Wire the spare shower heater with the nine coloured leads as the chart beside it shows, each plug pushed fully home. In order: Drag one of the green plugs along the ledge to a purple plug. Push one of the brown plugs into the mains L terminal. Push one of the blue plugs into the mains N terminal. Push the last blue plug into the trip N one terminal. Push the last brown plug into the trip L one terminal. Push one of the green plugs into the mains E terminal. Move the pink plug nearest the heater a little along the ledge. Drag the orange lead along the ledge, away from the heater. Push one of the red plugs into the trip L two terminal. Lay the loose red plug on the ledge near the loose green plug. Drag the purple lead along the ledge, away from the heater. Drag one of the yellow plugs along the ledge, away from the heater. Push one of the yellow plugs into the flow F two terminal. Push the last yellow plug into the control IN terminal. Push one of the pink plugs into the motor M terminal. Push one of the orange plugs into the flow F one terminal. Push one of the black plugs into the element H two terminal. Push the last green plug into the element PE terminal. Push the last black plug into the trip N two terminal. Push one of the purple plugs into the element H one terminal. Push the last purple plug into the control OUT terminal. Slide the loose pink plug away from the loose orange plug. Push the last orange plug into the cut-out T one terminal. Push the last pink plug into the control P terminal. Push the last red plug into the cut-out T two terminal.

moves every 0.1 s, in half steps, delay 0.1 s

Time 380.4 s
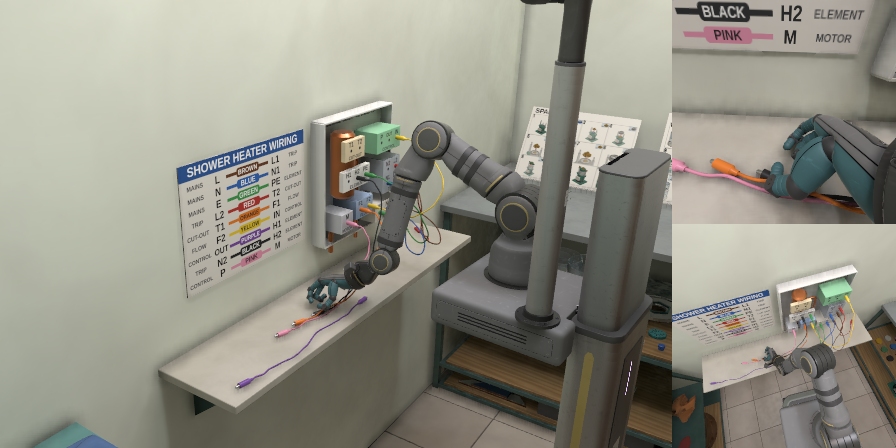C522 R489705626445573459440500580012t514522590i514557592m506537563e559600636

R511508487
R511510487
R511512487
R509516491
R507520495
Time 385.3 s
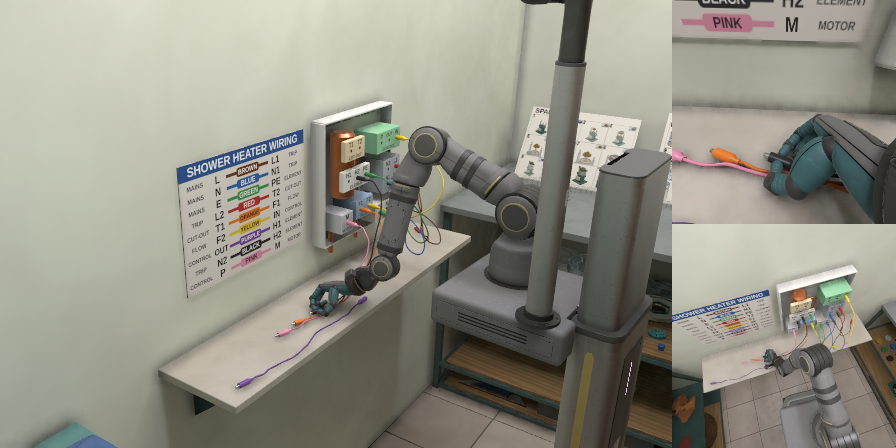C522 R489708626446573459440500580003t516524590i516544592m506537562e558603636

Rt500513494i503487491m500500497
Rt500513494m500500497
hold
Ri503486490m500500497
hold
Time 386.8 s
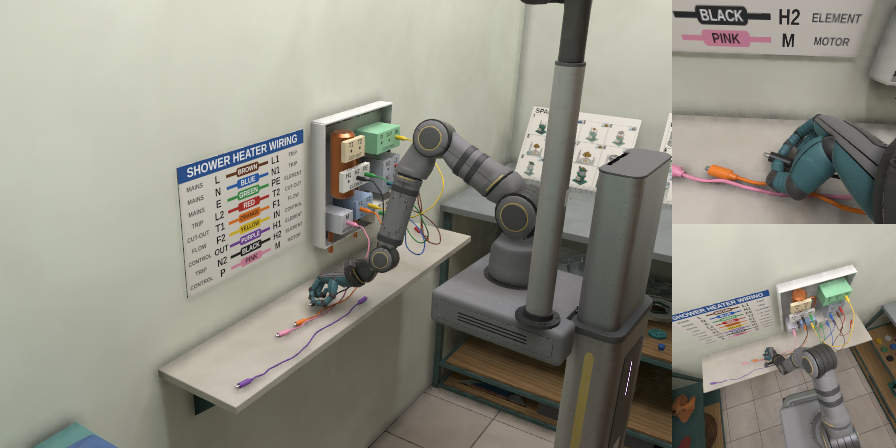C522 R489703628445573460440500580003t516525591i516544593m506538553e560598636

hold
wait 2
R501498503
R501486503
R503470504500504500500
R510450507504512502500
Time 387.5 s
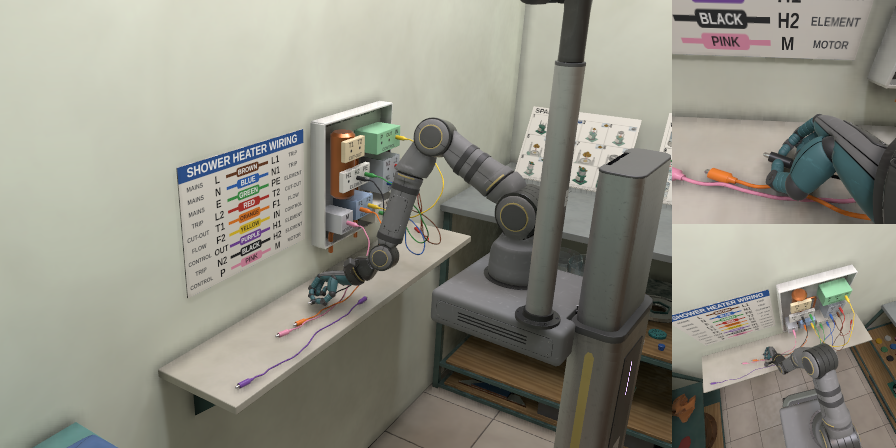C522 R489701628445573460441500580003t516525591i516544593m506538553e561597635

R519438512505524503500
R529428519509534504500
R538424523512542504500t500507497i502491494
R542422528514548503500t500508496i502490493
R546422529516550504500t500510495i502489492
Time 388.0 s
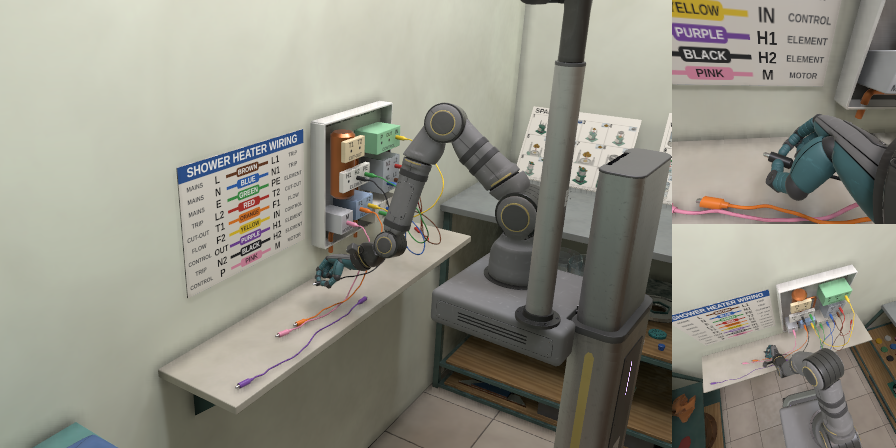C522 R494688632437574477459494591003t515525591i516544593m506538553e566585626

R547422532517552502500t501511495i503488492
R550424534517552502500t501512494i503487491
R552422535516554499500t501513493i502486489
R555422538516554499500i503486490
R556420539515552496500
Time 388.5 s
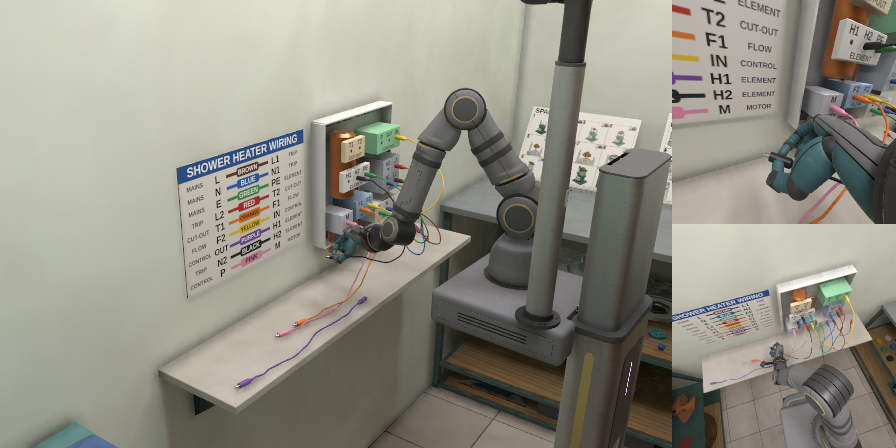C522 R503672639433574508493483598003t515526591i516544593m506538553e575575615

R558420540515552496500
R561420539513552495500
R563420540513554493500
R564418541511554492500
R567418545510554489500
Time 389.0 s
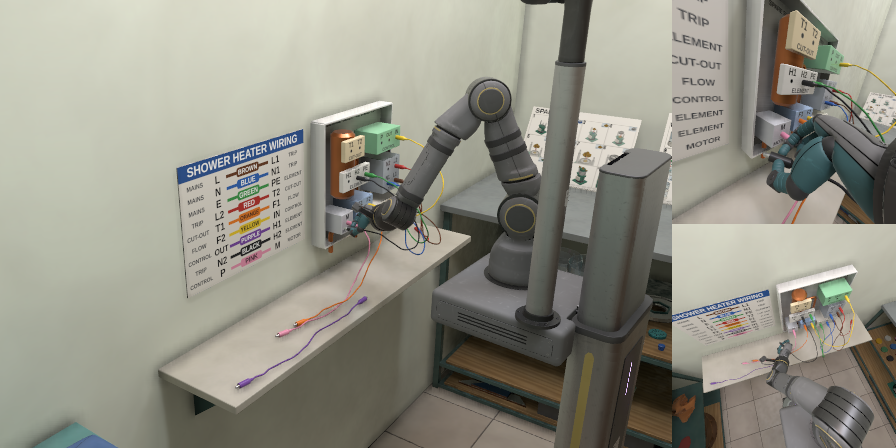C522 R515657648443574537526474593003t515526591i516544593m506538553e585569609

R568418547510552489500
R571418551508552488500
R573420559504554487500
R577422570502554487500
R577430583497552487500
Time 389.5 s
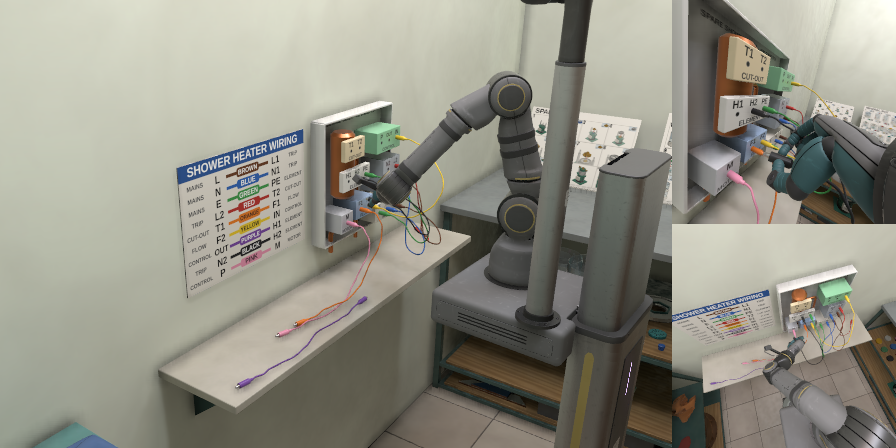C522 R530641659466575556554467577003t515526591i516544593m506538553e594566606

R576442598494546490500
R572460612488538496500t502511494i503487491
R566480624486528502500t502508496i502491494
R558500631482514509500t501506497i501492495
R551514635481502515500t501507497
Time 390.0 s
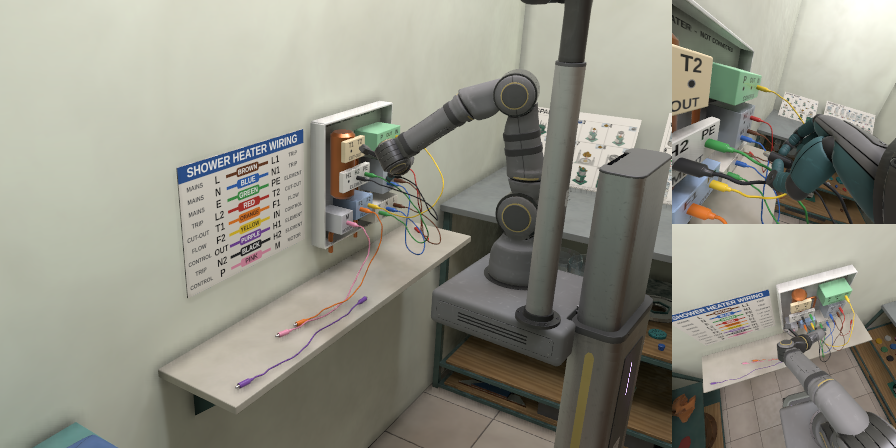C522 R544634680481580557571471565003t516525591i516544593m506538553e597566607

R544526631479488523500t500508496i501490493
R536534621479476528500t501510495i497489492
R527536603481470529500t500510496i499494496
R516534584484470528500t501510496i501494496
R506526559488476521500t501511496i501493495
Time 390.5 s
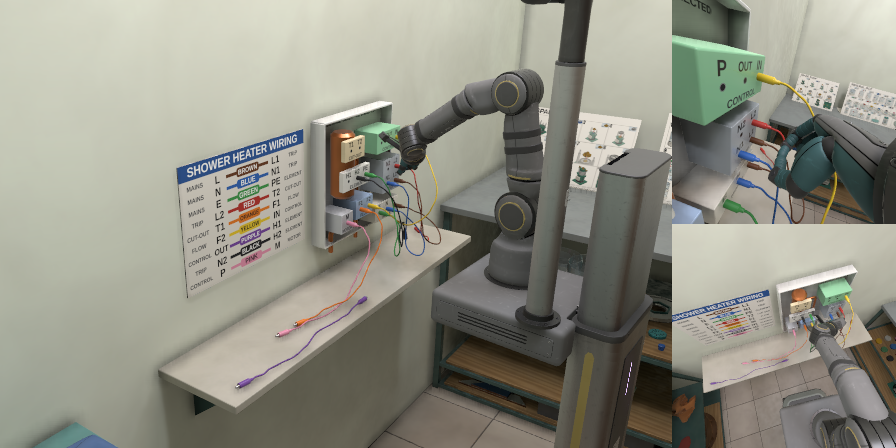C522 R550640702462583542565492576000t515531589i517539590m506538553e599566612

R498516535t501511495
Ri502489492
hold
R499500502t501511494
hold
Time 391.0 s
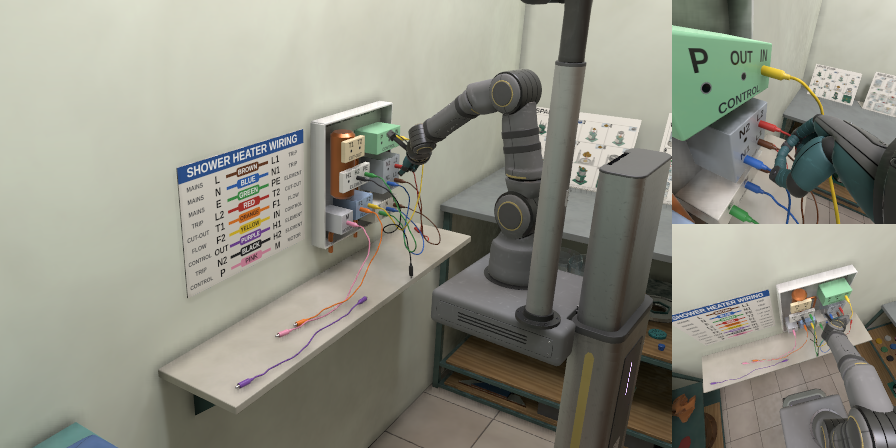C522 R550642706455582536560497580000t515531590i517539591m506538553e598566614

hold
hold
hold
hold
R497500501
R496500498 B500498500
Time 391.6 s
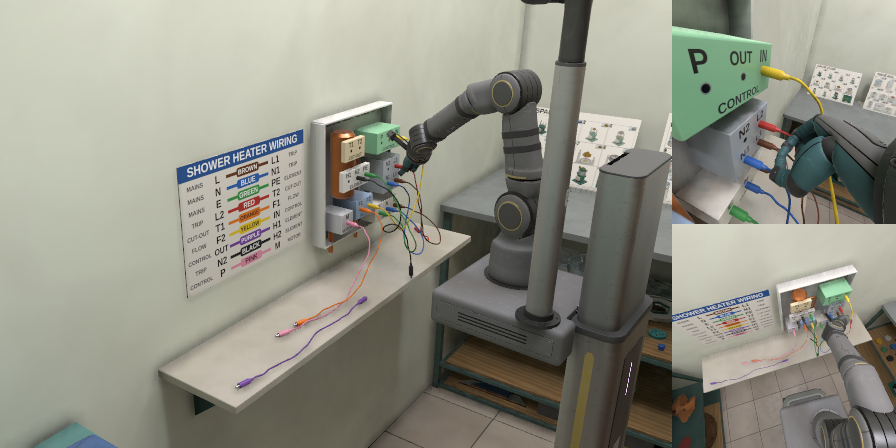C522 R550642706455582536560497580000t515531590i517539591m506538553e598566614

R493500496 B499496500
R489500495 B498494500
R487500491 B498493500
R482500487 B498492500
R478500485 B498490500
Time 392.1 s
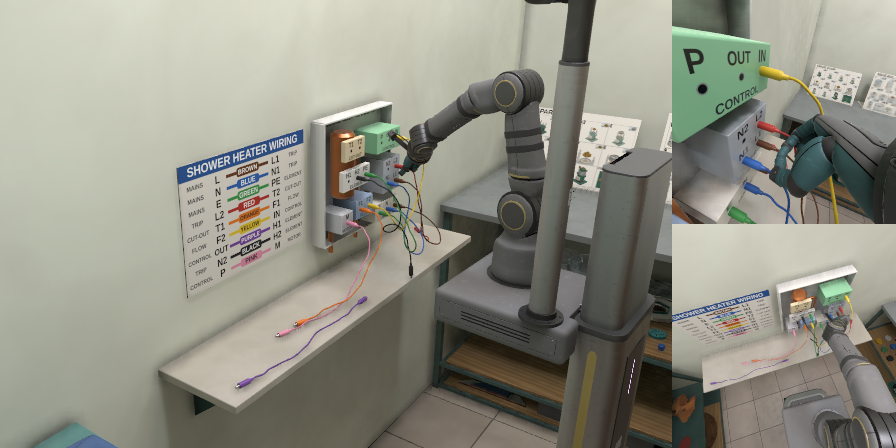C522 R550642706455582536560497580000t515531590i517539591m506538553e600566615

R477500484 B497489500
R475500483 B497487500
R472500479 B497486500
R469500478 B496486500
R467500477 B496485500
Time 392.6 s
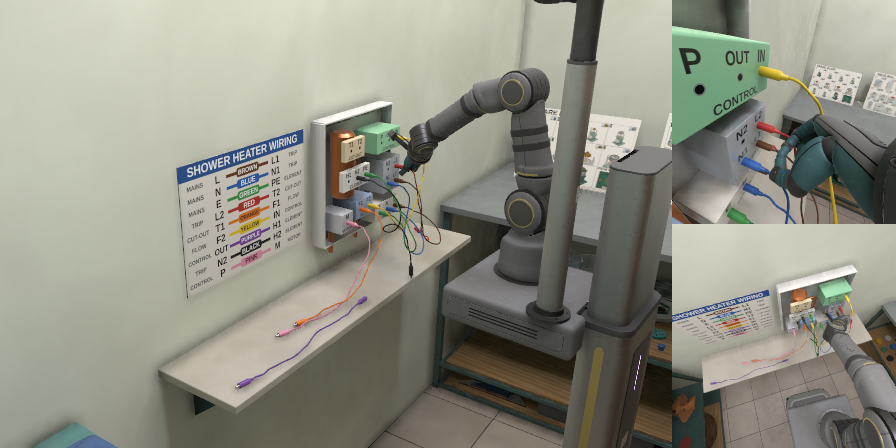C522 R550642707455582536560497580000t515531590i517539591m506538553e605566619

R466500474 B496484499
R465500476 B496484499
R463500475 B496484500
R462500472 B496483500
R463500475 B496483500
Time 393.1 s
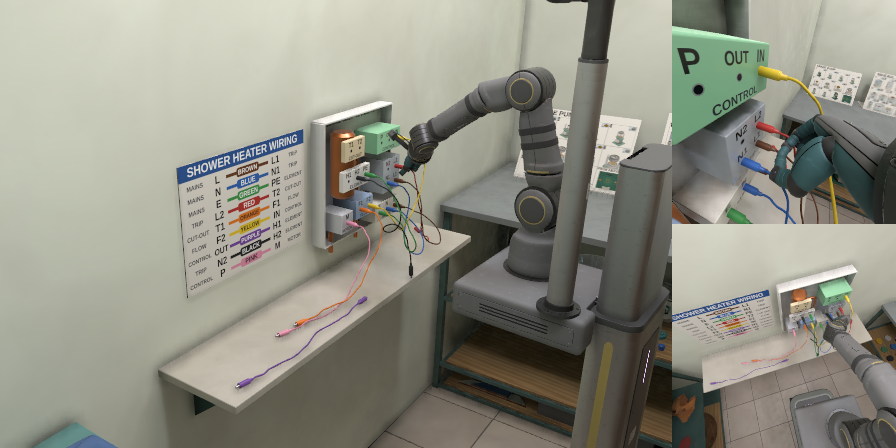C522 R551642707455582537560497580000t515531590i517539591m506538553e610567624

R465500476 B496484500
R464500473 B496485500
R466500474 B496485500
R467500477 B496485500
R470500479 B497486500
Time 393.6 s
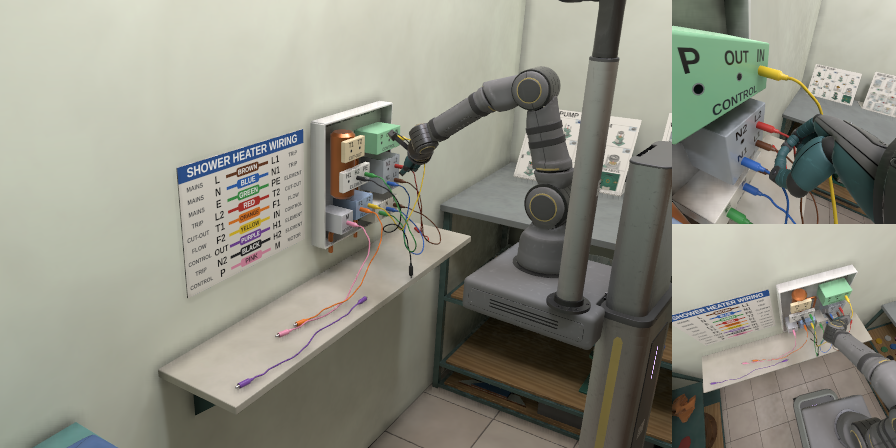C522 R550642707455582537560497580000t515531590i517539591m506538553e614567630

R472500480 B497488500
R473500482 B497489500
R477500484 B497490500
R480500486 B498492500
R483500489 B499493500
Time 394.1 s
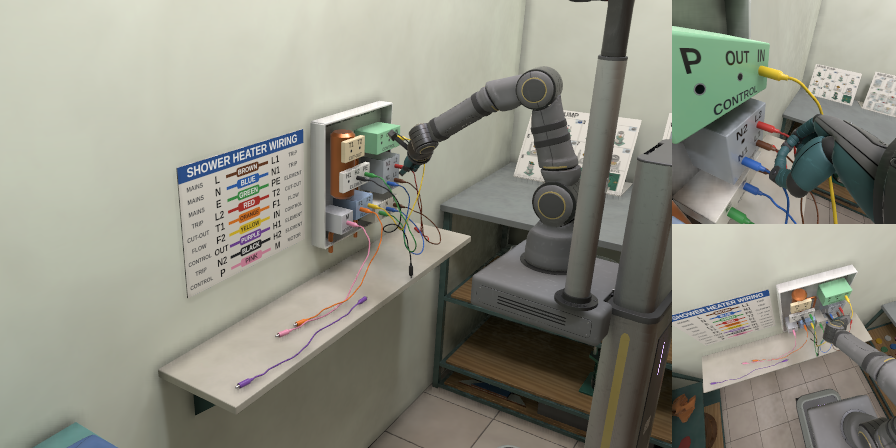C522 R550642707455582536560497580000t515531590i517539591m506538553e617568634

R485500490 B499495500
B499497500
R495498497 B499498500
hold
hold
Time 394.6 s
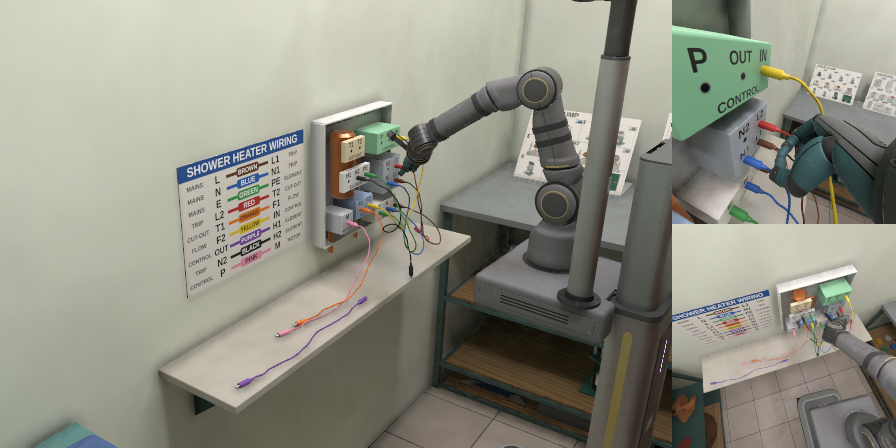C522 R550642706455582536560497580000t515531590i517539591m506538553e617568635

R500500500
hold
hold
hold
R500480487498496495500i502490492
R497460470495490487500t500504498i500498497m500499502
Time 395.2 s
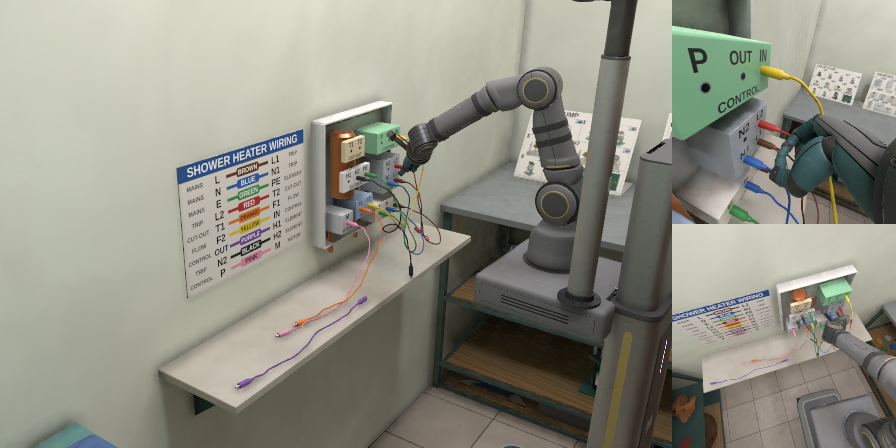C522 R550642706456582536560497580000t515531590i517539591m506538553e618568635

R494442450493484479500t499493501i498514501m500498506
R486438437490478471500t499485501i497523501m500498507
R485444430489472463500t499485502i497522502m499500507
R483450427486468460500t499489501i498514500m499501505
R485460426487468458500t499495500
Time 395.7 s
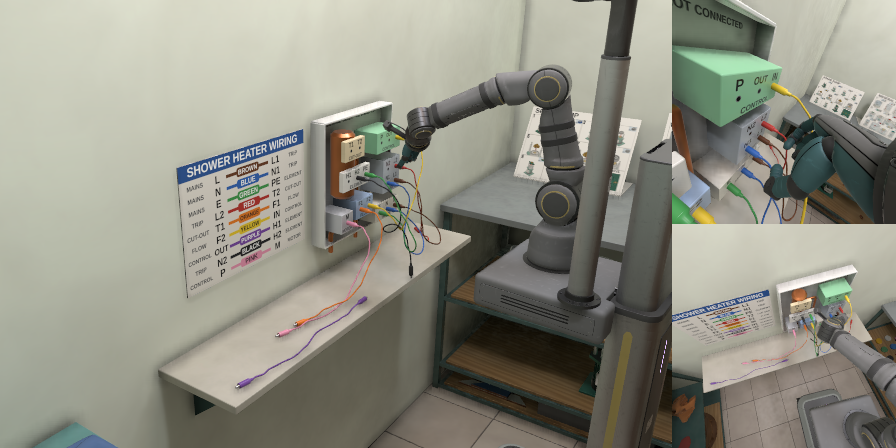C522 R548631694468591526546492588019t514517591i514562592m505536561e622566630

R489470428486466460500t500498499
R491482428488466461500
R493494428490464462500
R496508427493464461500
R499520426493464461500
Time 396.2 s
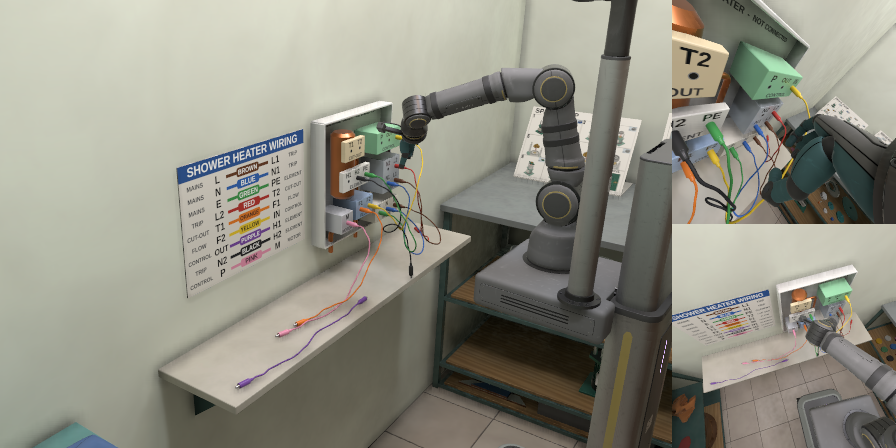C522 R547628679489598514522489597022t514515590i513564591m505537562e623566628

R500532424494464462500
R501542422494462462500
R501554420496462462500
R501562420498462463500
R501570422500462464500
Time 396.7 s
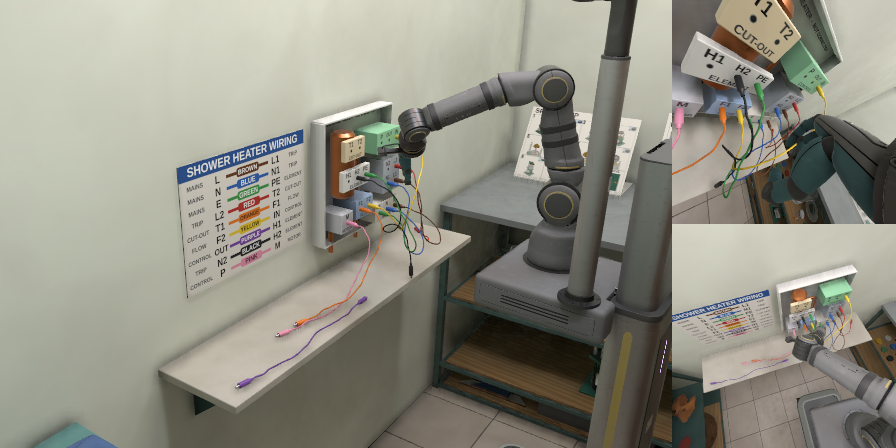C522 R548636663512599512494489599022t514515590i513564591m505537562e620567627

R502574423500460464500
R502578428503460463500
R504580433504460464500
R503582439506460465500
R503582448507460468500
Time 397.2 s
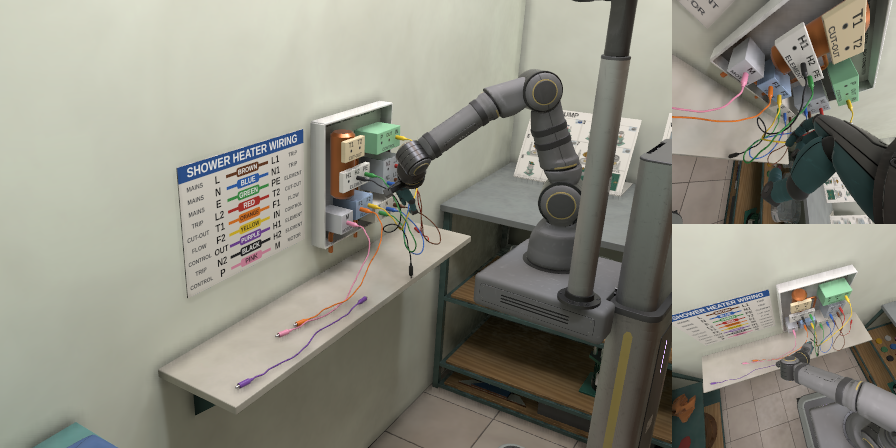C522 R549651649532593520465492593022t514515590i513564591m505537562e612569628

R503580457509458469500
R504578464511458470500
R504576473514458471500
R503576481516458472500
R502574492518458473500
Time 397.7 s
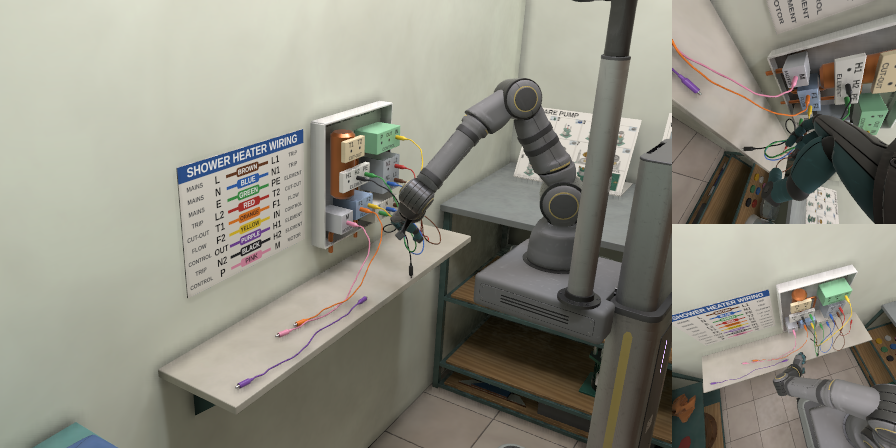C522 R550667642542582538439495579022t514515590i513564591m505537562e601574628

R503574499518458473500
R503572508520458474500
R503570513520458477500
R501568521524458478500
R500568527523458480500
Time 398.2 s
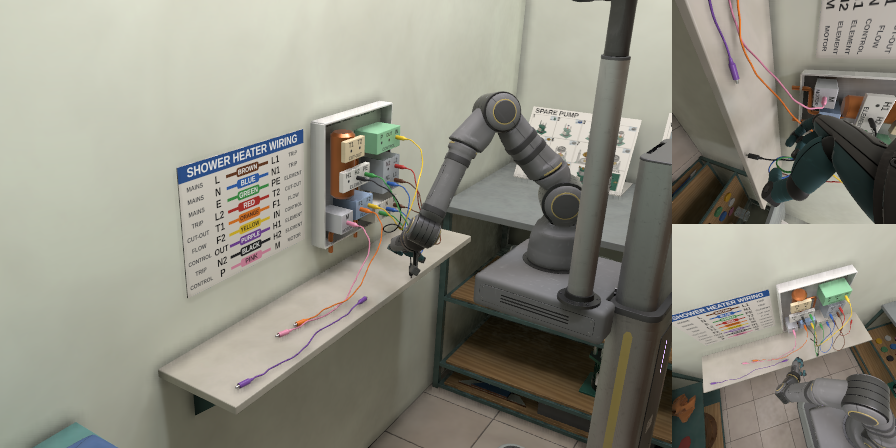C522 R550680644542568560419498559022t514515590i513564591m505537562e590582627

R499566533522460482500
R498560539521464486500
R497554546517472488500
R497546546512480493500
R500530536507488495500
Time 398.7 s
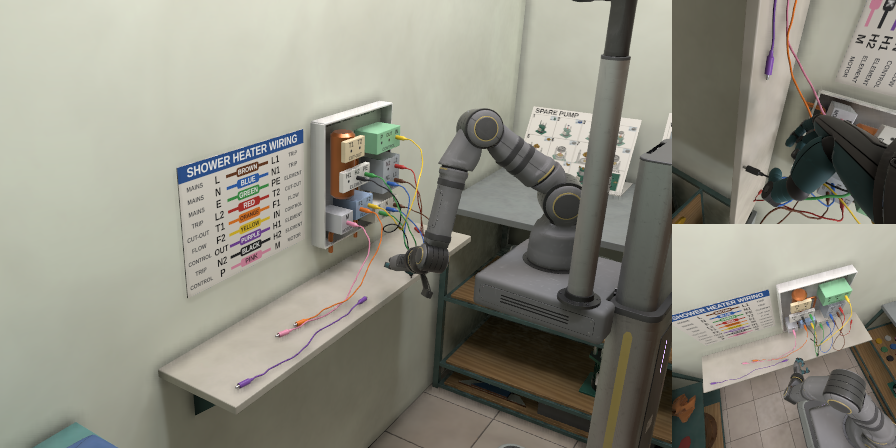C522 R549692652533555577408500539022t514515590i513564591m505537562e582591626

R500516522
hold
hold
hold
hold
R504502511t500501500i500499500
